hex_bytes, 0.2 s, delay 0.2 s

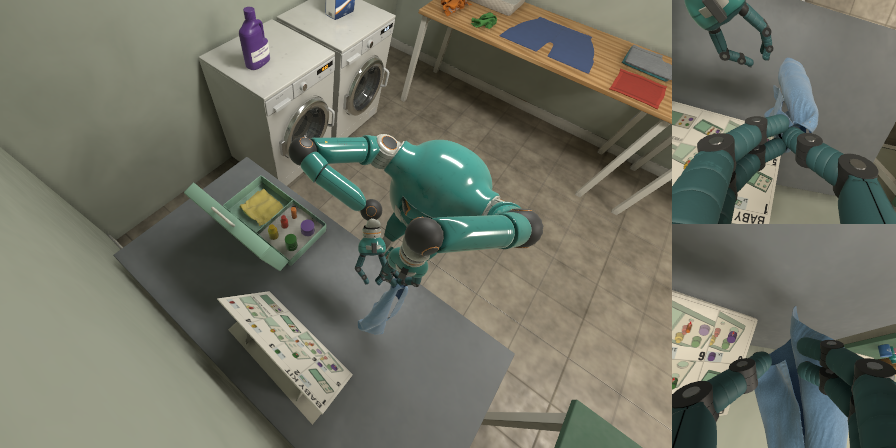R 170 993 377, 6 62 -78, 100 0 8, 21, tips 0 -19 145, 12 19 147, -12 19 147. L 195 755 288, 1 100 0, 88 0 -47, 0, tips 0 7 145, 12 -4 146, -12 -5 147. Base. Camera 1967, 4 86 51, 100 -5 0

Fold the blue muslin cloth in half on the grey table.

800800800800800800D48800800800800800800800800800800800800800800800FFF800800800800800800800800800800800800
